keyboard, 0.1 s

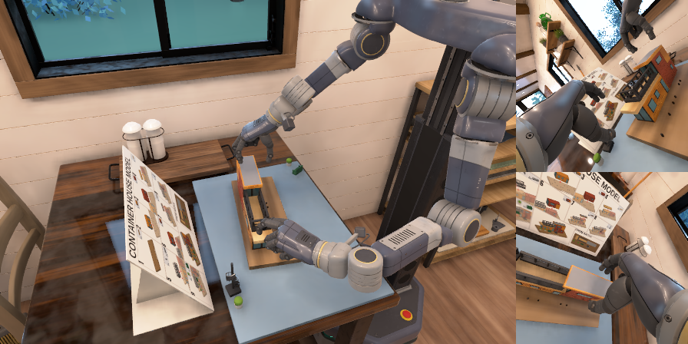R -5 574 823, 0 100 4, -100 0 2, 68, tips 15 5 125, 24 88 126, 6 88 125, -10 40 66, -21 39 60. L 44 637 554, -54 76 37, 62 66 -43, 68, tips 15 -5 125, 24 -88 125, 6 -88 126, -10 -40 66, -22 -39 60. Base. Camera 787, 1 61 80, 100 -1 0

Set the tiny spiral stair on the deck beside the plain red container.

R> w1 x1 L> w1 B 1 3 -0.4
